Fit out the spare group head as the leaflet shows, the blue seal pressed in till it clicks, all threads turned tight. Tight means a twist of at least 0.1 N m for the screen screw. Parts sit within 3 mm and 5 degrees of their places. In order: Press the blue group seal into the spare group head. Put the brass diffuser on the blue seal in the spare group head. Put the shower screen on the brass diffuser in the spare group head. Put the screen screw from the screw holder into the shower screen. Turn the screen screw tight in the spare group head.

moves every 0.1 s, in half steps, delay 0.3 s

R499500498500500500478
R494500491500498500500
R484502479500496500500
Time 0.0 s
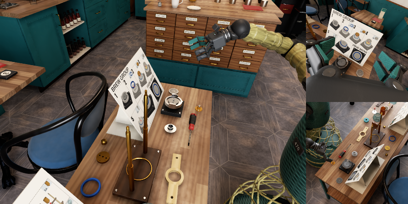C539 R552602475411544490490502600112e708617525

R469504463501494498500
R454506446501490498500
R440506433501486498500
R430506426501482498500
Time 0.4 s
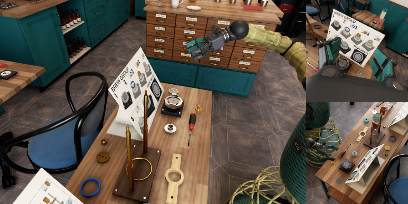C539 R550602473411545489489502599090e706615526

R423506422501480496500
R421504422501480496500
R419500425501478496500
R420498427501478496500
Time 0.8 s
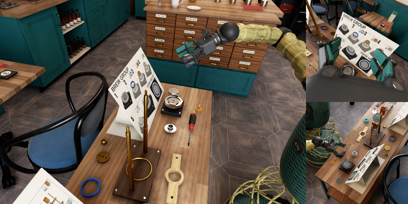C539 R536604458414547479477502597090e689603531

R417496425501478498500
R419496425503478497500
R421496424503476495500e386446479
R421496424503476495500
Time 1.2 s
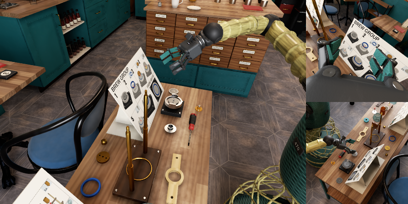C539 R519604442420550467462502593090e664586533

R421498424503478497500
R423498422503478497500
R426502421503480495500
R428506420503480497500
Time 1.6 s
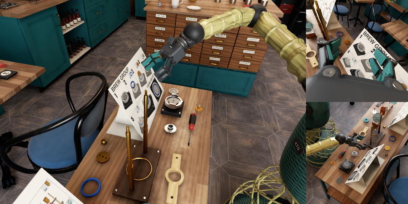C539 R501604426429554455447502585090e639573528

R430512420503480497500e396494452
R432514417503480497500e397506449
R436522416503482497500
R439528415505484496500
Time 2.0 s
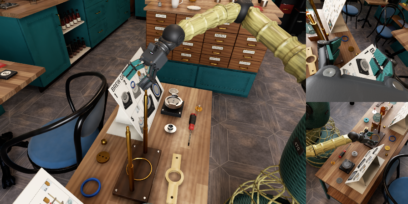C539 R485605409439558446434501575090e615565519

R443534414506484498500
R446542415504484499500
R451548418503486497500
R456554421503486497500
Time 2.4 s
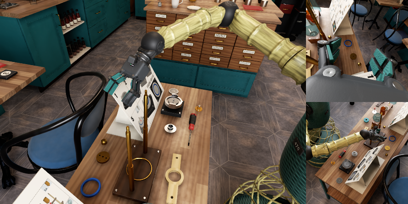C539 R471610391449562440425501566090e593567506

R460560422506488498500
R463568425506490498500
R466574428504490499500
R469578434504490499500
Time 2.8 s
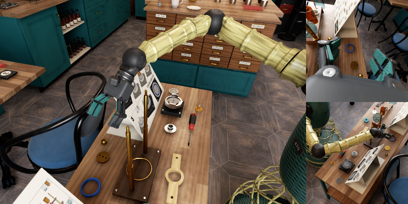C539 R461622373458565436417501556090e575572493

R475582438504492499500
R479586439504492499500
R481586447504494499500
R485582459502496499500
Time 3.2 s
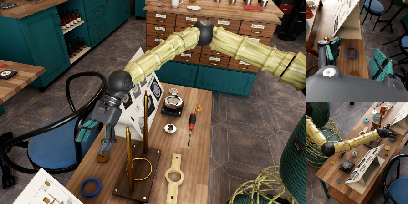C539 R454638358464568436413501550090e561581479

R488564472502498501500
R493546481502498501500
R497524488
R499510496
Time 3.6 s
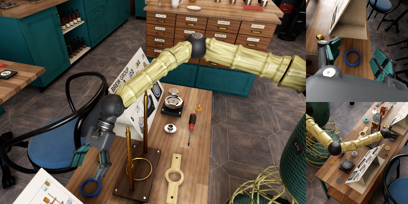C539 R450656347468569436411501545090e553592468

hold
hold
R499500498
R496512495
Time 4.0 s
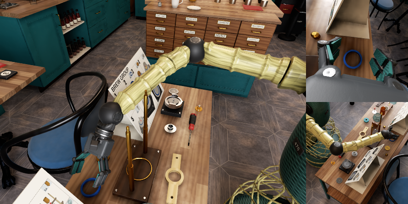C539 R449661345468570436411500545090e551595465

R495528489
R495542491
R499548496
R500540500
R500530500
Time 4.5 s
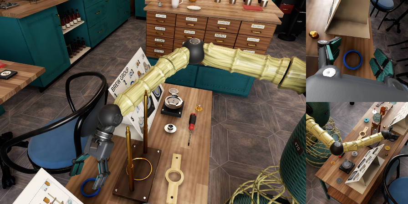C539 R448664344468570436411500545090e550597463

R500516500
hold
hold
R500498500500500500472
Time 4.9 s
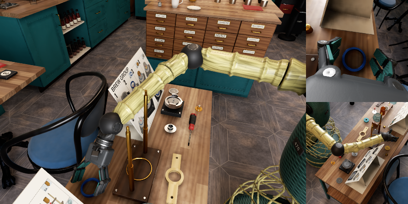C539 R448673343468570436411500545090e549602462

hold
hold
hold
hold
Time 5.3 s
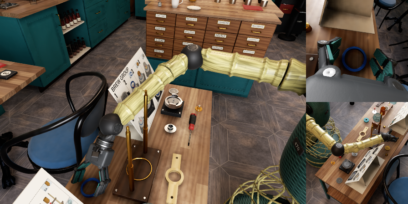C539 R448673343468570436411500545087e549603462

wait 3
R500484500
R501466502
R503442512500502500500
R506426523500504500500e513446523
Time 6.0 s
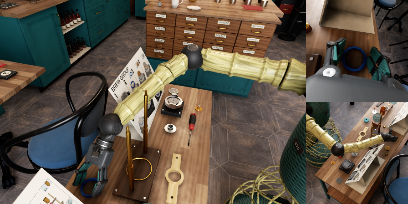C539 R448673343468570436411500545070e549603462

R512414536500504500500e523442537
R519410547499504498500e532444547
R524410558498506499500e540442555
R527414561498506501500e545448558
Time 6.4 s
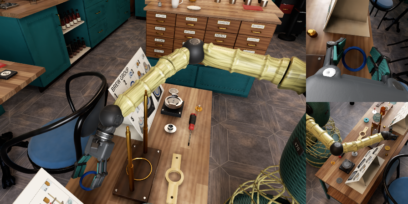C539 R449662346466570436411500546070e551595465

R533420566500506500500
R538426570500508500500
R543434573500508500500
R548440576499508498500
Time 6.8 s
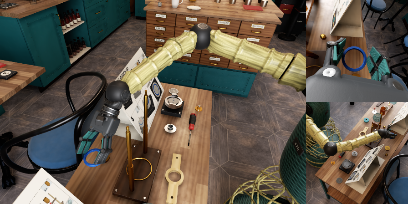C539 R454642358463569437414500551070e559582477

R551450579499508498500
R556458582500508500500
R561466585500508500500
R563474584499508498500
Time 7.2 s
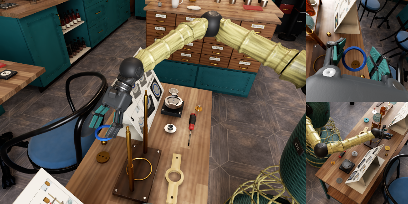C539 R463628374459569440417500556070e573573491

R565484586501508498500
R567490585501508498500
R569498585499508498500
R569506585500508500500
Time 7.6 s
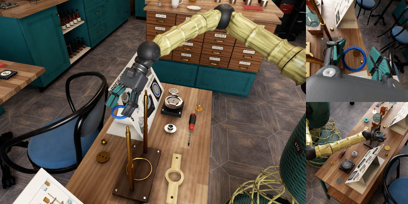C539 R475620392455568442421500562070e590569505

R570514582502508499500
R570520580501508498500
R569526579501508498500
R569532579501508498500
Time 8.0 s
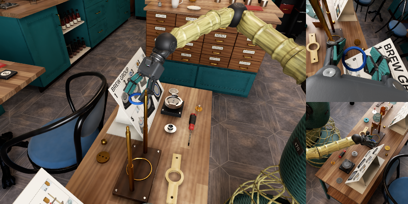C539 R490619411451568446426500567070e611571518

R571536576501508498500
R571542576501508498500
R568546573501508498500
R565552571502506499500
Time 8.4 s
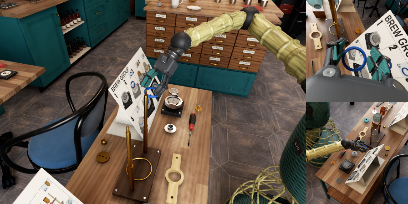C539 R505624428448569449430500571070e633577527

R562558568500506500500
R559562565499506498500
R550564555501506498500
R537560544
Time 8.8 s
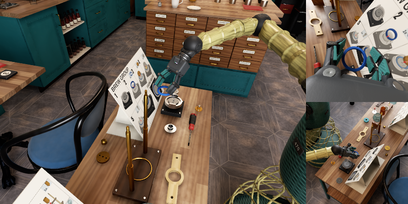C539 R520634444445569453434500575070e655587532

R524552527501502498500
R512538513
R503520503502502499500
hold
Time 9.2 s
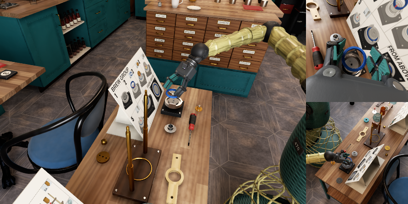C539 R531647456444569455437500578070e672596533

hold
hold
hold
hold
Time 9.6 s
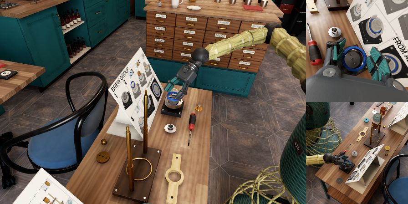C539 R533653458444570456438500579070e674597533

R499498498
R499498496
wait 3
R502500499
R502504499
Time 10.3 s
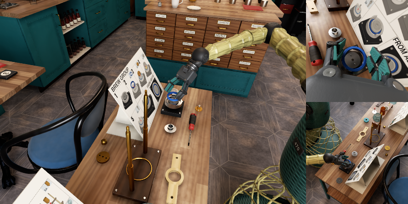C539 R533652458444570456438500579070e673597533

R501506498
R501508498
R501508498
R502508499
R502510499
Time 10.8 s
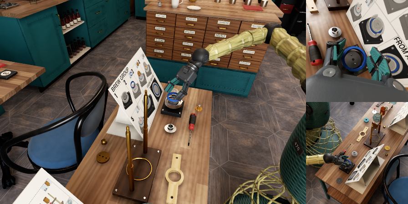C539 R533653458444570456438500579070e673597533

R501510498
R499510498
R499508498
R500508500
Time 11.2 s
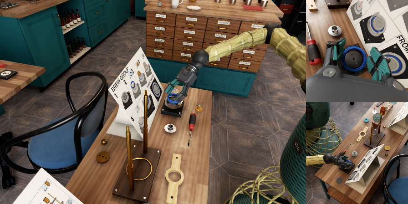C539 R533656458444570456438500579070e673597533

R500510500
R499510498
R499510498
R501508498
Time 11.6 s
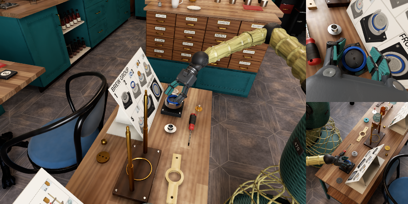C539 R533658458444570456438500579070e673598533

R500498500
hold
hold
hold
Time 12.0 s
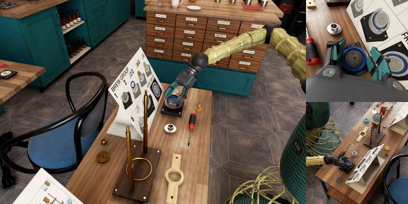C539 R533659458444570456438500579070e673598533

hold
R499500498
R501500498500500500510
R501500498500500500508
hold
R500498500
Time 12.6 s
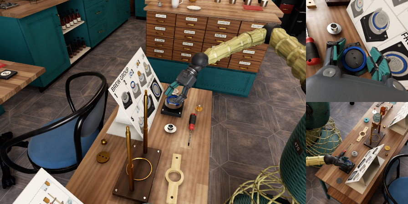C539 R533659458444570456438500579070e673598533

hold
R502494499
R502490499
R502488499
hold
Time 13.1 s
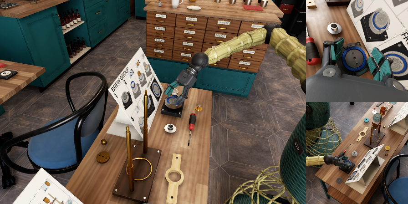C539 R533659458444570456438500579078e673598533

hold
R500500500500500500478
hold
hold
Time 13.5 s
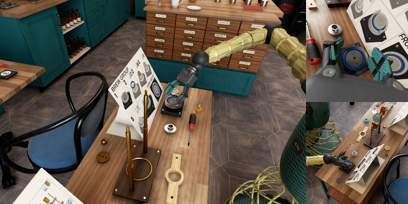C539 R534657458444570456438500579078e674598533

hold
hold
R499504498
R499508498
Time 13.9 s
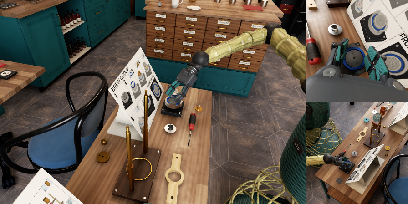C539 R534657458444570456438500579056e674598533

R499508498
R502508499
R502514499
R500518500
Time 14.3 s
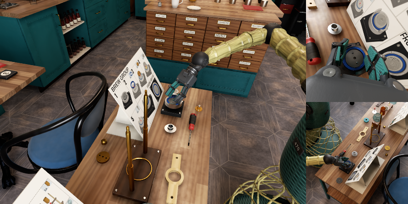C539 R534658458444570456438500579056e673598533

R500522500
R500524500
R500528500
R500532500
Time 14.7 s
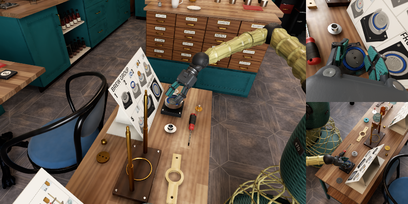C539 R534658458443569456438500579056e674598533

R498502501499500498500
hold
hold
R501502498502500499497
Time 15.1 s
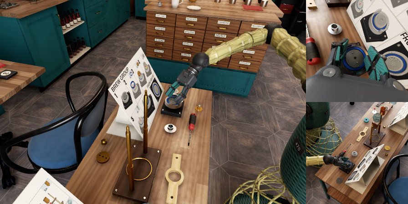C539 R534658458443569455438500579057e674598533

R499504498502500499490
R500502500500500500490
R498498501502500499508
R498484501
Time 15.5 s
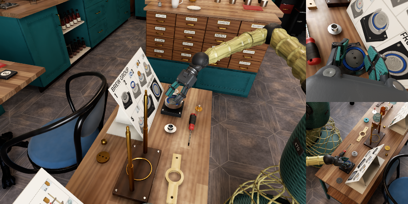C539 R534658458444569455438500579054e674598533

R495462497502502499500
R486438494503506495500
R472426487508510492500
R449426473511514487500
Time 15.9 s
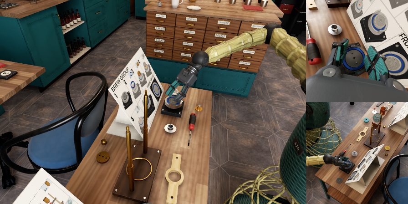C539 R533656458444570456438500579055e674598533

R435428460512516482516
R430432449511518480500
R432436440512520482500
R434442433511522480500
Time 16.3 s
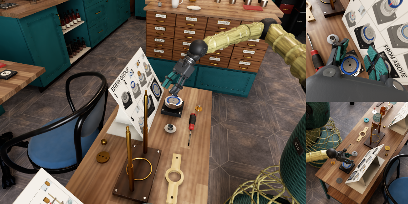C539 R525641454446576464445500584055e664591533

R435448431511522478500e366418450
R436452426509522479500
R437456422509522479500
R439458419507522479500
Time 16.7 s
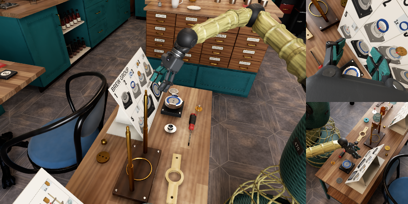C539 R511628442455587479459501591071e636572527

R439464415507520479500
R441470414505520482500
R439478413503522482500
R439486413503520482500
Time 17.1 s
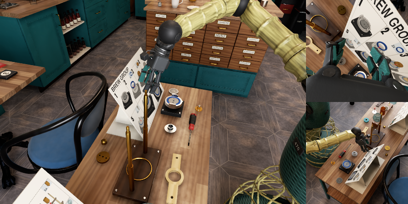C539 R497618425467594491475501597071e609556512

R437498414502518483500e405484402
R437510416500520485500e410498404
R437524420501520487500e414508405
R438538424501516489500
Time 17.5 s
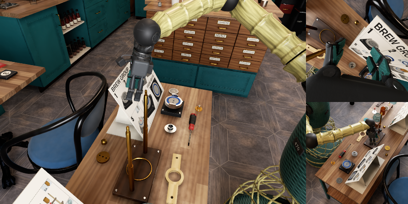C539 R484614406480598498490500599071e586545491

R439554430499516490500
R443570443500516492500
R449582456500514492500
R456592467498512494500
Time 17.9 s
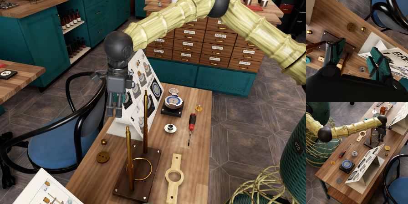C539 R470620389491600500504500600071e566546470

R461598478499512496500
R469602486499510498500
R477602492498510499500
R485594498498508499500
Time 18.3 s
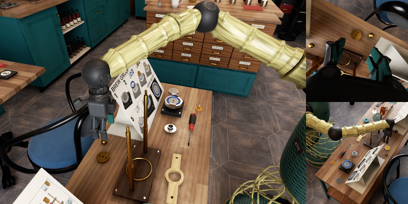C539 R459639379498600501514500599071e553556454

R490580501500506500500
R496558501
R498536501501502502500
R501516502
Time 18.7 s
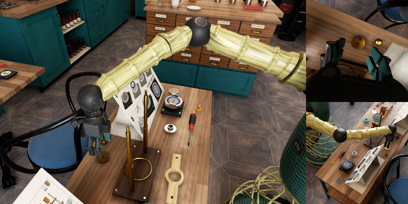C539 R454660377500600500521500598071e547569448

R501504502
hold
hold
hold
